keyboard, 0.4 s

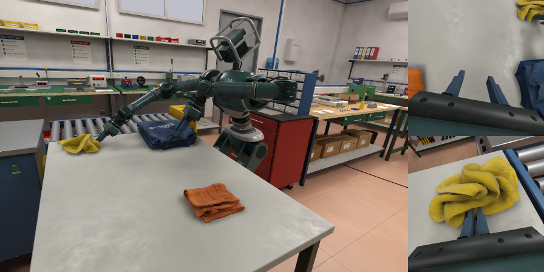R -547 455 1128, -63 69 -36, -51 -2 86, 7. L -87 294 901, -49 87 -9, -17 0 99, 50. Base. Camera 1274, 2 33 94, 100 -6 0

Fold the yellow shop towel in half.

R> d13 r13 w1 x1 L> d4 r1 s3
